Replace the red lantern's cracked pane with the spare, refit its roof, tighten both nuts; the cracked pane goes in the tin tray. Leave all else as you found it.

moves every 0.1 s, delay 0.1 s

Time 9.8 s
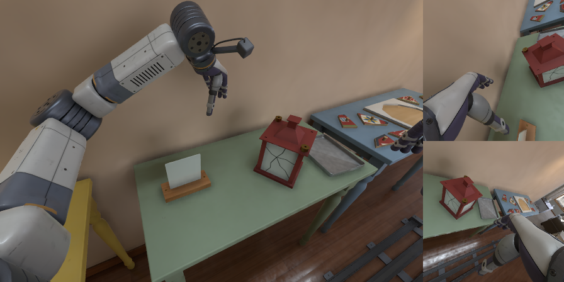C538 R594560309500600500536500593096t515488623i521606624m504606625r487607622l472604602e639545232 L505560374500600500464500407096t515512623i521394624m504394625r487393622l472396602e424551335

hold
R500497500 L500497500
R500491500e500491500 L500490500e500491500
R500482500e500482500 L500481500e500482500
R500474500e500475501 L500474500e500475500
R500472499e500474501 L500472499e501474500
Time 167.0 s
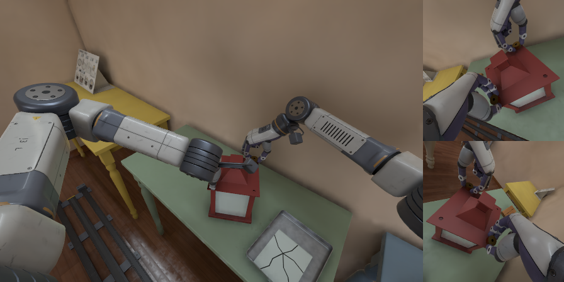C538 R539611367501600500406501535015t515532623i524562625m506562624r490540564l479539558e596564289 L503611341500600499483499402016t516469624i524437624m506438624r490460563l479460557e420546333

R500500501501544501500t502520493r500500497l501501497 L500499501500545500500t502471487i498513495m500513494r500500497l500500498e459500478
R500500501501543501500i497487496m500489496 L500499501500543499500t502468485i498515495m500515493r500500497l500499498
R500500500500542500500t502518495i497489497m499491497r500500497e505489497 L500499501500542499500l500499498e475496483
R500500500500541501500t501514496i498492497m499493497r500500497l500500498e499505501 L500499501500541499500t502469486i498514495r500499497l500499498e482492487
R501500501500541500500t501509498i498493498m500495498l500500498 L500499501500540500500t501472488i498513495m499514494l500499498
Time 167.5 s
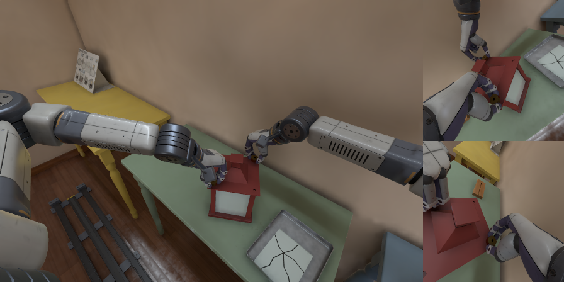C538 R539610366501600500454500589015t515531624i524562626m506561625r490540560l479540554e606556284 L503610340499600500420499440015t517467623i524437624m507438624r491460559l479459553e403546323

R501500501500540500500t501507498i499495498m500497498r500501497l500500498 L501499500500539500500t500476490i498511496m499511495l500499498
R501500501500538500500t501502499i499497499m501499499r500501499l500501499 L501499500500538500500t500479492i498509497m499510496r499499499
R501500501500533500500r499502500l500501500 L501499500500533499500t499482494i498507498m499509497
R501500500500521500500t501504499m500498500l500501501 L501499500500521499500t499487496i498505499m500507498r499499499
Rt501509498i499495499m500496499 Lt498488496m500506498r500499499
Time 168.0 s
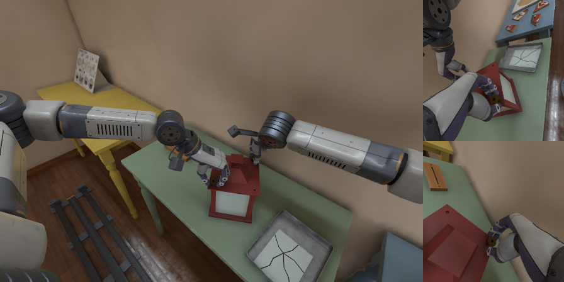C538 R539610366500600500514500599018t514529624i524562625m507562625r490541558l479541552e601557287 L503610341500600500400500496016t516468624i524437624m506438625r490458556l478458551e401545322

Rt502515496i498492498m499494498 Lt499486495
R501500500500500500500m500494498r500501499l500500499 Lt499484495i499507498m500507497
Rt502512497i498493498m500495498 Lt499483494r500499500
R501500500500497500500t501505499i500497499m500498499r500500499 L500500500500497501500t499492498i500503499m500503499
R501500500500493500500t500499500i500501500m500501500r500499501l500500501 L501500500500493501500t500501500i500499500m500499500r500501500
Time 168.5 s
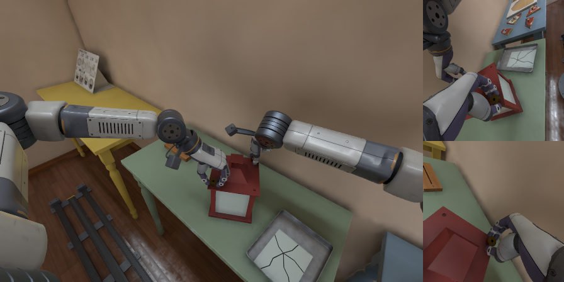C538 R539610367500600500517500599016t515530624i524562626m506561625r490542557l478541552e599557288 L503610341500600500400500499016t516469624i524437625m506438625r490457556l478458551e401546322

R501500500500483500500t500497500i500503500m500503500 L501499500500483500500t500503500i500497500m500497500r500501500
R500500500500472500500t499495500i500505500m500505500 L500500500500472500500t500504500i499496500m500496500e495498496
R500500500500464500500m500505500 L500500500500465500500
R500500500500461501500t500498500i500505500m500505500r500500501l501500501e513500491 L500500499500461500500i500499500
R500500500500460501500r500500503l500500502 L501499500500460500500t500501500i500499500m500498500r500500503l500502502
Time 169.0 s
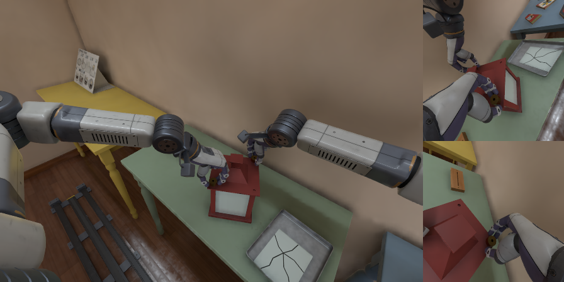C538 R539610366501600500476500597027t515525624i524567626m506566625r490541559l478541553e604558285 L503610341500600500408499460025t516473624i523433625m506433625r490458556l478458551e400544321

R501499500500459500500r500500504 L501500500500458500500t500502500m500498500r500501503l501503503
R500500500500458500500l501498503 L501500501500457500500t499502500i500499500r500501507l500502505
R500500501500457500500r500500503l501498503 L500500501501457500500
R500501500500454500500 L500500501501455500500l500500502
R500500500500451500500r500500502l500500502 L500500500500451500500r500501503l501500502e548498523
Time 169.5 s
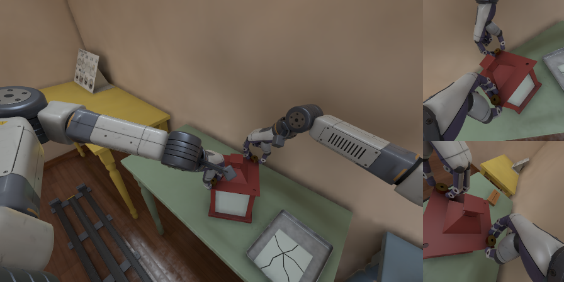C538 R540610367501600499419501558029t515525624i524569626m506569625r490541563l479539557e604563285 L503610341500600500457500410028t515475624i523432625m506431625r490459563l478461556e408545327

R499500500500452501500r500500502l500500502 L501501500499452500500i500499500r500500502
R499500500500453501500i500499499 L501500500500454500500r500500502e550498517
R500501500501461500500r500499501 L500501499500461501500l500500502
R500499500501476500500 L499500499500476501500r500500501
hold
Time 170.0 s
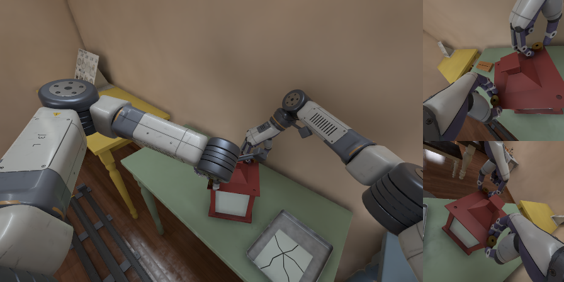C538 R539610366499600500401499488029t515525624i524568625m506569625r490541566l478539559e584564294 L503610341500600501530500404029t515475624i523431625m506431625r490459565l479461558e430545336

hold
hold
R500501500500501499500t500501500m500498500 Lt500499500m500502500
Rt500504500i500497500m500496500 L501501500500501500500t500497500i500503500m500505500
R500500500500501500500m500496500
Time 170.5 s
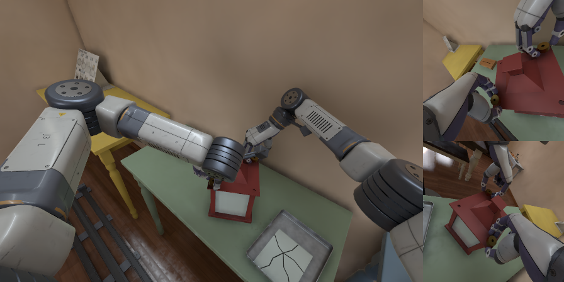C538 R539610366500600500401500484028t515525624i524568625m506568625r490540566l478539559e580563296 L503610341500600500533500406028t515475624i523431625m506432625r490460566l479461559e432545337

R500500500500503500500t500504500m500496500 L500500500500503500500t500497500m500504500
R500500500500511500500t500503500i500497500m500497500 L500500500500511500500t500497500i500503500
R500500500500521500500t500503500e531504489 L500500500500521500500
R501500500500533500500t500499500i500497501m501500500 L500500500500533500500t500502500i500503500m500501500
R501500500500543500500t502516495i499495498m500492496r500500499l501500499 L500499500500542500500t500494499m500504499
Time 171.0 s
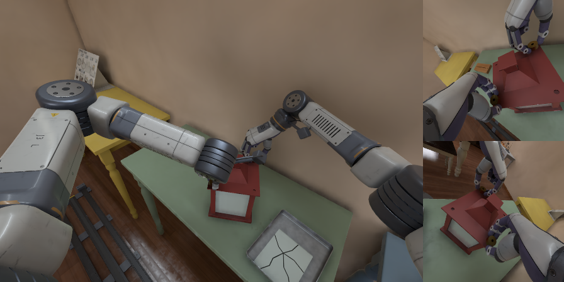C538 R539610366500600500400500504020t515529624i524564625m506564625r490540566l478539559e586565293 L503610341500600500514500401021t515472624i523436625m506437625r490460566l479461559e429545336

R500500500500548500500t504532486i497486495m499484492r500500497l501500497e543496478 L499500500500546500500t502480494i499508498m500510496r500500497l500499498e452499481
R500500500501548500500t505537482i497483493m498481491 L500500499500546500500t502476492i499509497m500511495l501500497
R500499501501546501500t504534484r500500497 L500499500500544500500t501477491m499512494l501499497
R500499501501544501500t504534484i497483494r500500497l501500497 L500500500500543499500t501476491i499509497m499513494r500500497l501499498
R499499501500542501500t503532485m501485493e506493496 L500500500500542499500t501477491l500500498
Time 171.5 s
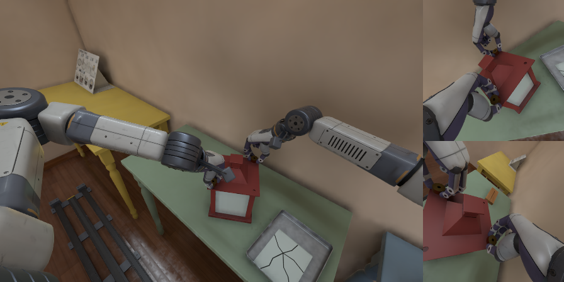C538 R539611366500600500432500573013t516533623i524563624m504560624r490540563l479539556e605562284 L503611341499600500442499419016t517468623i523438625m506438625r490460563l479460556e408546327

R500499501500542500500t502529487i497486495m502488495r500500497e497506501 L500500500500541500500t500479493r500500497l500500498e483493487
R500499502500542500500t501524490i498489496m502490496r500501497l500500498 L501500500500540500500t500478491i498510496r500500497l500500498
R500499502500541500500t500519493i499492497m502492497 L501500500500539500500
R500499502500539500500t500515495i499494498m501494498r500501497l500501498 L500500501500537500500t500477491i499509497r500499497l500499498
R500499502500530500500t500512497i499495499m501495499 L500499501500528499500t499482494i499506498m500510496l500499498e503499502
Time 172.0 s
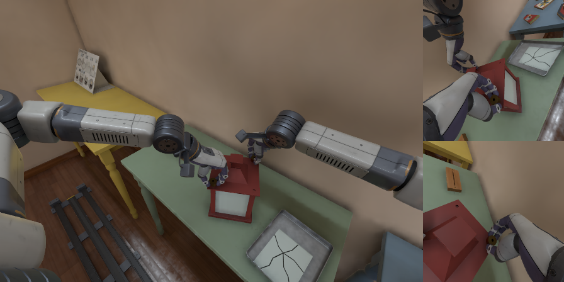C538 R539610366500600500495500600015t515532623i524563625m506561625r490541558l479539553e604561285 L503610341499600500403499474016t516468623i523438624m505438625r491460559l479460554e400544321

R501499501500516499500t500511497i499496499m500496498r500501498 L501499500500515499500t499487496i499504499m500509497
Rt501511497i499497499m500496498l500501499 Lt499484495i499505498m500510496r499499498l500499498
Rt502510497i499498499m500497498r499501499 Lt499482494i499507498
Rt502509498m500497499r499501499 Lt499480493m500511495r499499499
R501500501500499500500t501508498 L500500500500499500500t499488496i499504499m500507497r500499500
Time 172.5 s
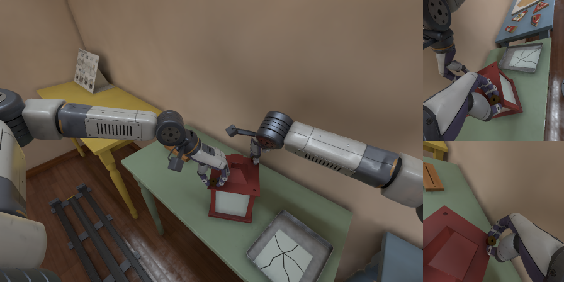C538 R539610366500600500515500599017t513531624i523563625m507562625r490542556l479541551e600561287 L503610341500600500400500493016t516469624i523438624m506438625r490458556l478458551e401544322

R501500501500496500500t500502500i500499500m500499500r501500500 L500500500500496500500t500497499i500501499m500502499r500500501
R501500500499489500500t500499500i500501500m500501500 L500500500500490500500t500501500i500498500m500499500l500500501
R500500500499473500500t500497500i500504500m500504500 L500500500500480500500t500503500i500496500m500497500
R500501500499458500500t499496500i500504500m500505500 L500500500500472501500t500504500i500496500m500496500
R500501500500452500500e515502489 L500500500500469501500
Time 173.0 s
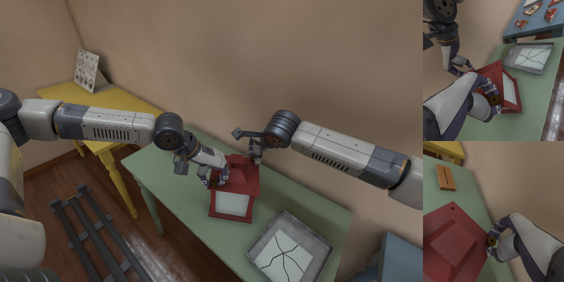C538 R539610366501600500490500600022t513528624i523566625m507564625r491542556l479541551e602561286 L503610340500600500403500475022t516472624i523435624m506436625r490458557l478458551e401543321

R501500500500454501500t500498500i501500500m500503500r500499501l500499501 L501500500500469500500t500502500m500497500
R501500500500456501500t501499500i500500501m500502500r499500503l501498503 L500500501500471499500i500499501m500498500r500500503l501502502
R500501500500456501500i500501501r499499504l500499505 L500500501500471499500t499501501i500499501r500501504l501503504
R500500501500454500500t501499500r499499507l500499504 L500500500500470500500i500499501l501502505
R500500500500452500500i500501500e473506517 L501500500500469500500i500499500m501499500r500503504l500501503e520498513
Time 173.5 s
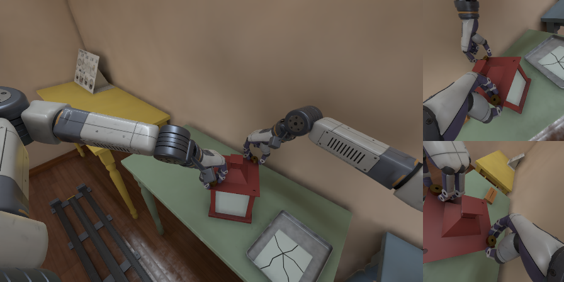C538 R540611366500600500423500564028t514525624i524568626m507568625r490541560l479539555e604565284 L503611341500600500428500430028t516475624i523432625m506432625r490459560l479461554e403543323

R499500500500452500500t501500500r500500504l500500502 L501500500500469500500r500502503
R499500500501453500500t501500500r500500502e457492524 L500500500500469500500r500501503l500500502
R499500500500456500500r500500502l501500502 L500500500500471500500
R500499500500468500500 L500500500500480500500
R500500499500484500500l500500502 Lr500499501l501500502
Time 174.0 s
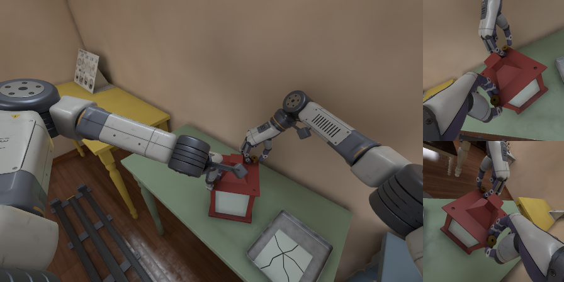C538 R539610366500600500400500492029t515525624i524569626m507568625r490540565l479539558e586564293 L503610341500600500471500404029t515475625i523432625m507431625r490461564l478461558e414543329

L500500500500498500500r500499501
Rl500500501 Lr500499501
Lr500500501
R500500501 L500500500
hold
